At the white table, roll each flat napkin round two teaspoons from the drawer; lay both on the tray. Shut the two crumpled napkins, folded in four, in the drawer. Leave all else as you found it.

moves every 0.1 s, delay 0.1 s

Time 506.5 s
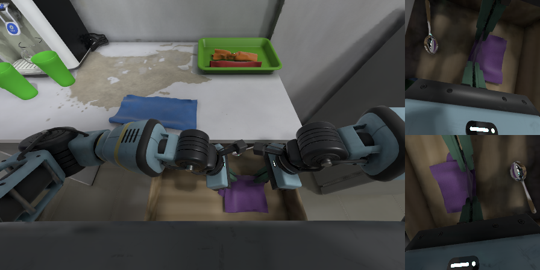C557 R544614283471596497500503600003e631536266 L527613283556583498500497400003e420573286 E500557

R500505506505499500500 L499505507505500500500
R501504506505500500500 L499504507504500500500
R501504506504500500500 L499504506504499500500
R501504506504500500500 L499504506504499501500
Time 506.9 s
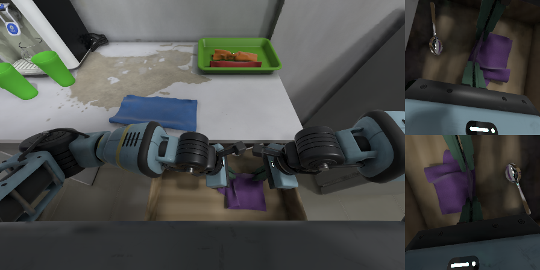C557 R544616285470595503500497600003e631537266 L527615286556583503501503400003e419574285 E500557

R501503506505500499500 L499503506504500501500
R501503506505500499500 L499503506505500500500
R501504506504500500500 L499503506505500500500e499497501
R501504506504500500500 L499503506504500501500
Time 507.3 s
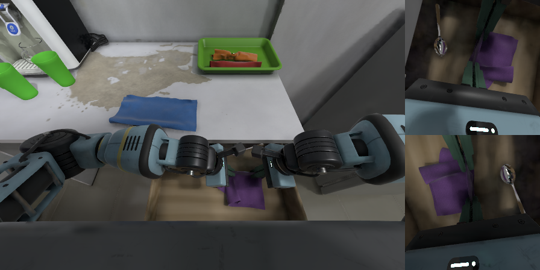C557 R544617288470595510500490599003e631538266 L527617288556582509500510401003e419574285 E500557

R501503506504500499500 L499503506504500501500
R501503505504500499500 L499503505504500500500
R501502504 L499503503
R501502503502500500500 L499502502502499501500
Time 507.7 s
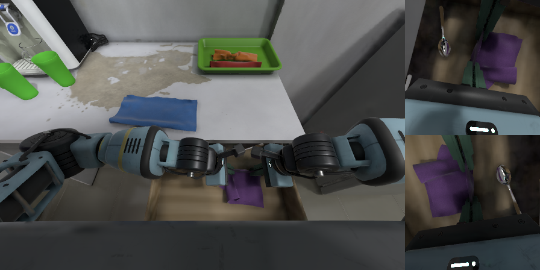C557 R544619290471595514500485599003e631539266 L528618290556582512500515401003e419574285 E500557

L498502502
hold
hold
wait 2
R500498501499499499500 L499499501499500500500
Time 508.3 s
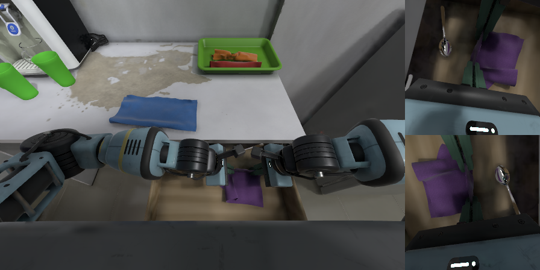C557 R544619290470594515500484599003e631539266 L527618290556582514501516401003e419574285 E500557

R500496501498499499523 L500497501498500500523
R500497501498500499500
R500499500
hold
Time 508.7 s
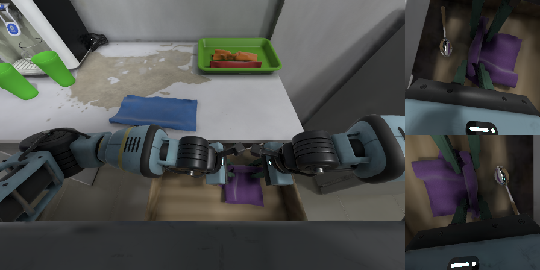C557 R544618291471595513499486599026e630538267 L527617291556582512501514401026e419573286 E500557

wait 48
R500498500 L500498500
R500495500 L500495500499500500500
R500492500 L500491500
R500489500499500500500 L500489499499501500500
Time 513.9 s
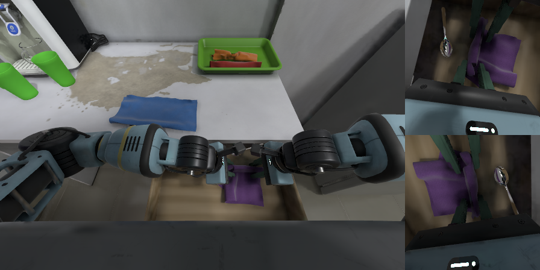C557 R544616291471595513499486599026e630537266 L527616291556582512501514401026e419572286 E500557

R500487500498500501500e500490499 L500487499499501500500
R500486499 L500486500498500500500
R500486498498500500500 L499486499497500500500
R500486497496500500500 L498486496496500500500
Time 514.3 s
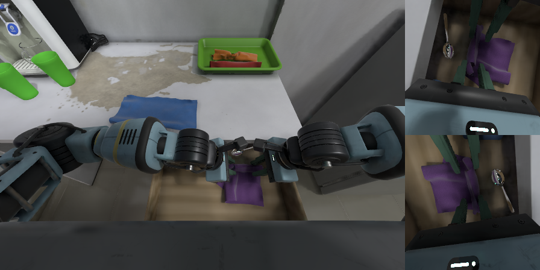C557 R544610290471595511499488599026e631534266 L527610290556582509500511401026e419569288 E500557

R500487496495500500500 L497486496495500500500
R501487495495500500500 L497486496495500500500
R501488495495500500500 L497488496495500500500
R501489496496500500500 L497490496496500500500
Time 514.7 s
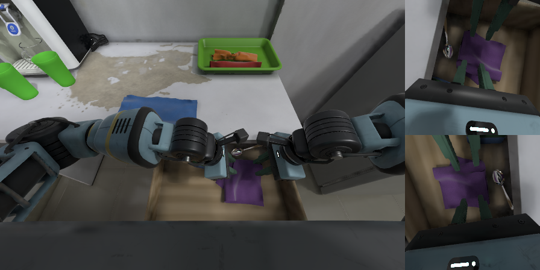C557 R544604288471595504500495600026e632531265 L526604288556583503500504400026e418567288 E500557

R500492497497500500500 L498492497497500500500
R500495498497500500500 L499494498498500500500
hold
R500499500 L500499500499500500500
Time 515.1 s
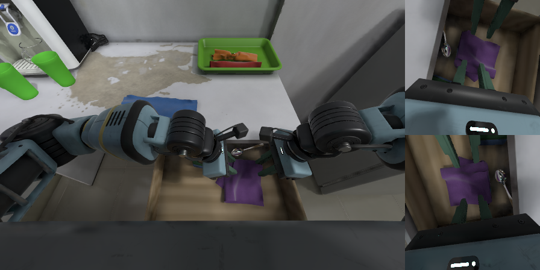C557 R545601287471596500500500600026e632530264 L525600287556583500500500400026e418566289 E500557

hold
hold
R500500501500502500540 L499501499500500500497
R499500502500504499540
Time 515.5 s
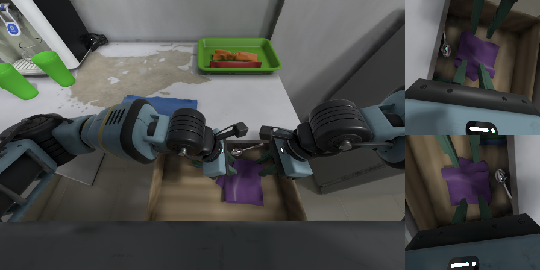C557 R545601287471596500500500600026e632530264 L525600287556583499500499400025e418566289 E500557

R498500503500507499540 L498501499500500500497
R498500504500509499536e497495504 L497502499
R498500505499511499500 L497502498500500500497e497498500
R498500505499512498500 L497502498
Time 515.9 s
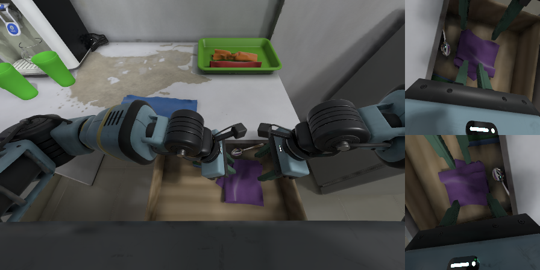C557 R544601288472596503512500599075e630528266 L524601286556583499500499400017e417565288 E500557

R498500505500512498500 L497502499501500501497
R497500505500512498500 L496503499
R497500506499513498500 L496502499500500500497
R498500506499513498500 L496502498
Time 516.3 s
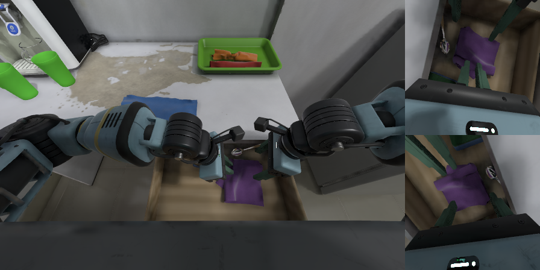C557 R543601291476597507530501595076e628528269 L523602286555583500500500400011e415565288 E500557

R498500505500512499500 L497502498500500500497
R498500504500512499500 L497502498
R498500505499512498500 L497502498500500501497
R497500505499512498500 L497503499
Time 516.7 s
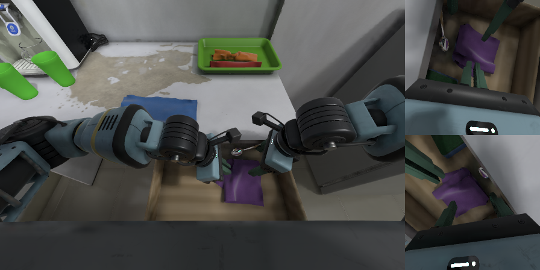C557 R542601293480597511548501588076e625528272 L521603285555583500500500400000e414566287 E500557

R497500505499513498500 L497503499
R498500505500513498500 L496503498
R498500505500512499500e493496506 L497502498
R498500505500512499500 L497503498
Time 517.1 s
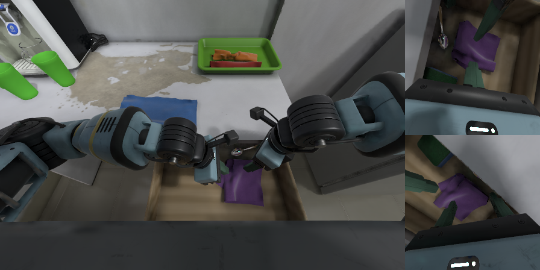C557 R541601295484598513564500576076e622527275 L520604285555584500500500400000e413566287 E500557

R499500505501513499500 L498503499
R500501505502512500500 L498503499
R500502504502512501500 L498503499
R500502503502512501500 L499504499
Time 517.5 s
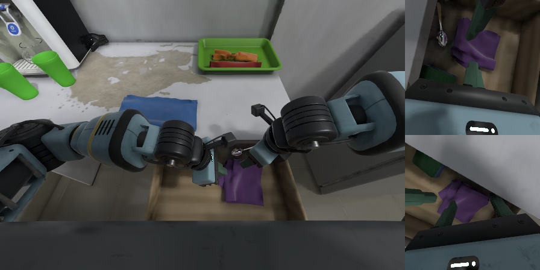C557 R540601297488598517578499563076e620528277 L519605284555584500500500400000e412567286 E500557

R499502502502512501500 L499504500
R499502502502513501500 L499504500
R499502502501513501500 L499504499500500501500
R500501502501512500500e496499504 L499504499
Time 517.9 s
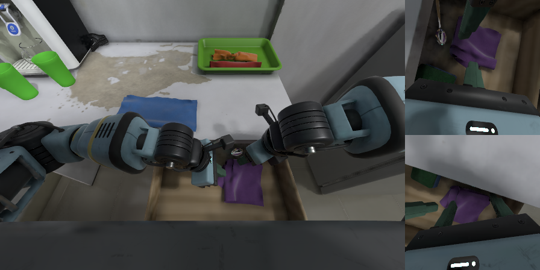C557 R540602298490597522589499546076e619530278 L518607284554584500500500400000e411568285 E500557

R500501503502512500500 L499504499
R499502502502512501500 L499505499
R499502502502512501500 L499505499
R500502502502512501500 L500504500
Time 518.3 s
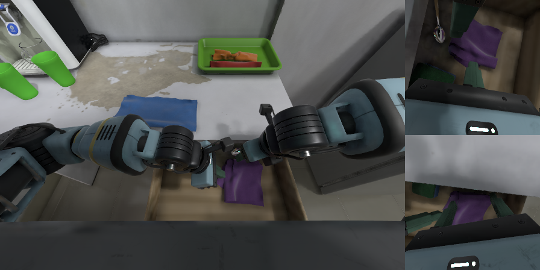C557 R540603299493596526596499529076e617530280 L518609283554584500500500400000e411569285 E500557

R499502502502512501500 L500504500
R499502502502512500500e492501506 L500504499
R500503502502512500500 L499504499500500501500
R500505502503512501500 L499504499
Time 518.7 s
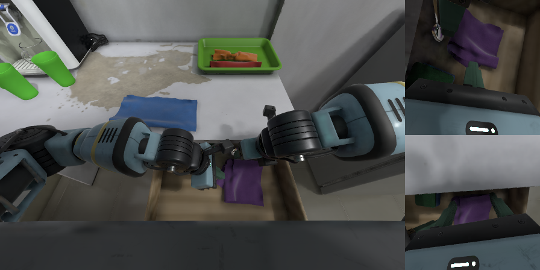C557 R539604300498595530599499510076e615532282 L518611283554584500500500400000e411570284 E500557

R500512502505509501500 L500504499
R500518501507505500500 L500504500
R499517500507503500500e492511505 L499503500
R499511501505502500500e494506504
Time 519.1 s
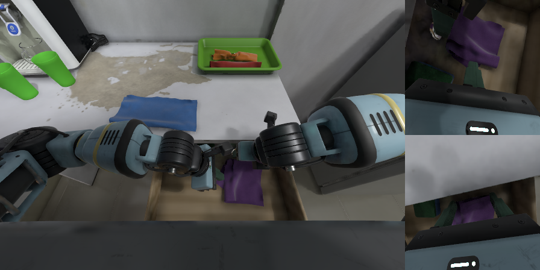C557 R539610301501593538600500498076e612537283 L517613283553585500500500400000e411571284 E500557

R500505501e498505501 L500501500
R501502500501500500500
hold
hold
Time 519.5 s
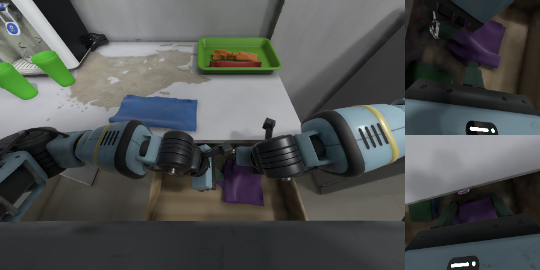C557 R539611301501591541600500497076e612538284 L517613283553585500500500400000e411571284 E500557

R500502500 L500501500
R500504500 L500503500
R500506500 L500505500
R499507499500499500500 L500506500
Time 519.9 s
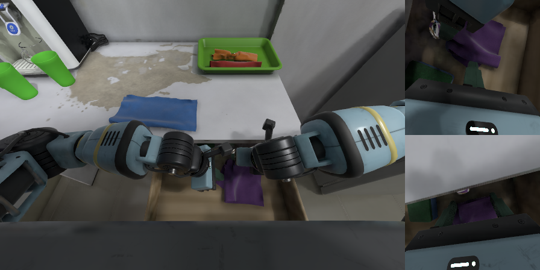C557 R539613301501591541600500497076e612539284 L517614283553585500500500400000e411571284 E500557

R499509499 L500508500
R500510499 L500509500
R500509500 L500508500
R500508500500499499500 L500507500
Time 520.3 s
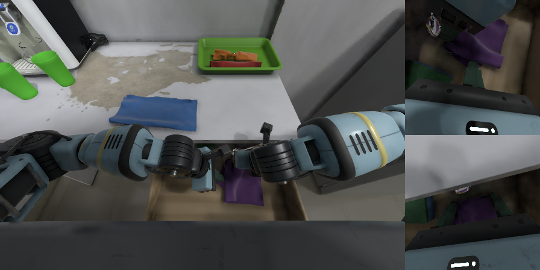C557 R539617301501591541600500498076e611542284 L518617283553585500500500400000e411573283 E500557

R500506500 L500505500
R500504500 L500503500
hold
R500501499 L500501500
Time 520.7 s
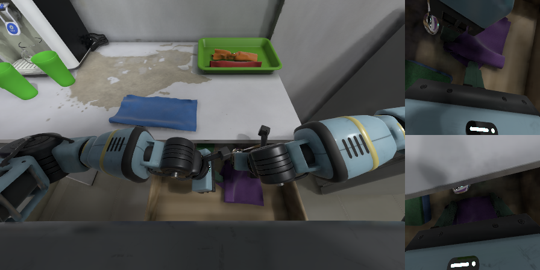C557 R539619301501591541600499499076e611543284 L518619283553585500500500400000e411574282 E500557

hold
hold
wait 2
R500501500
R500502500 L501501500
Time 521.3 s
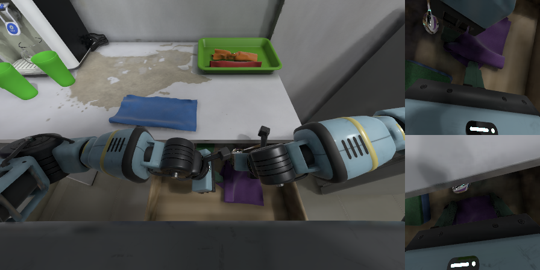C557 R539619300501591541600499499076e611543284 L518619283553585500500500400000e411574282 E500557

L501502500
R500502500 L500502500
L500502500
R500501500 L500502500
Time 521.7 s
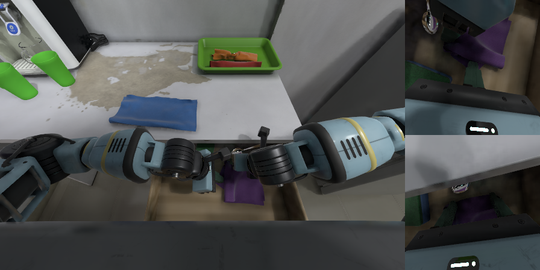C557 R539620300501591541600499499076e611544284 L518620283553585500500500400000e411575282 E500557

R500501500 L500502500
R500502500
hold
hold
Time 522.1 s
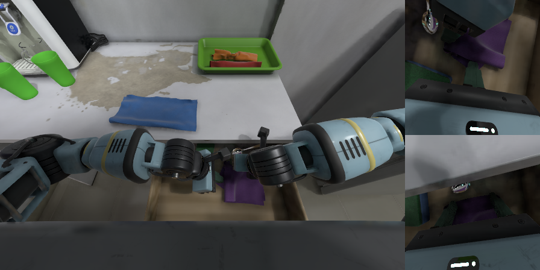C557 R539620300501591541600499499076e611544284 L518620283553585500500500400000e411575282 E500557

L500502499
R500501501 L500502497
L501502495
R500501500 L501501494
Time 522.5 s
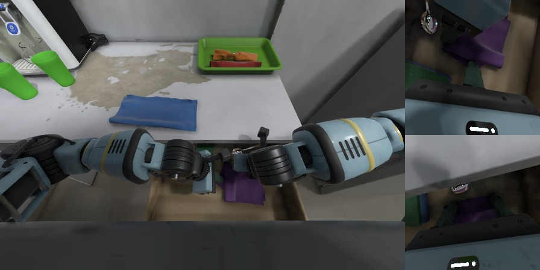C557 R539620301501591541600499499076e611544284 L518620282553585500500500400000e411575282 E500557

L501502492500500501500
R500501500 L502502491
R500502500 L502502490
L501502490500500500500
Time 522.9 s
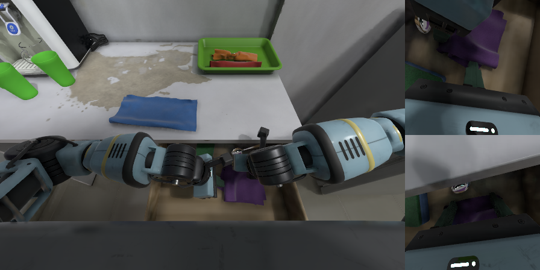C557 R539620301501591541600499499076e611544284 L519620279553585501500500400000e412576282 E500557

R500501500 L501502490
R500501500499500500500 L502502490
L502502490
L501502491
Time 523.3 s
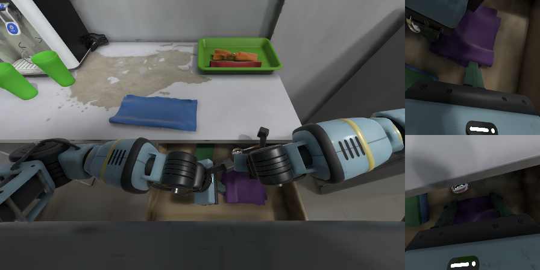C557 R539620300501591541600499499076e611544284 L519620275553585501501501400000e413578281 E500557

R500502500 L501502492
L501502493
R500501500 L501502495
L500502497
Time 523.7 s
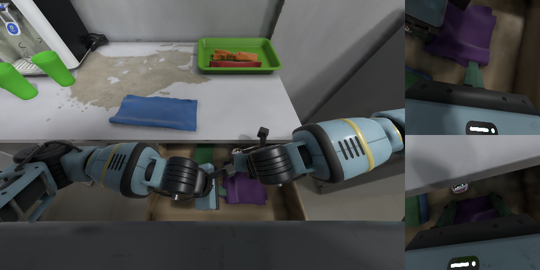C557 R539620300501591541600499499076e611544284 L520620272553585501501501400000e414579280 E500557

hold
hold
R500500500 L499495499498500501500
R500497500 L499486500496500502500
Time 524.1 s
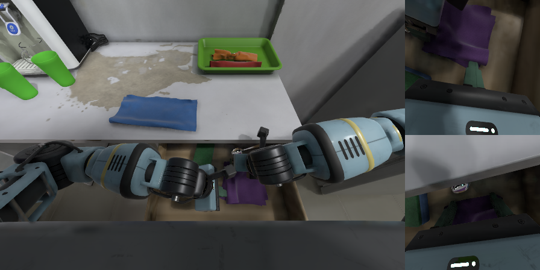C557 R539620300501591540600499499076e611544284 L519619272553585500501499400000e414579281 E500557

R500493500499500501500 L498474501494500502500
R500489500498500501500 L496466502493501502540
R500486500497500500500 L491462507493503503540
R500484501497500500500 L488464511494505504540
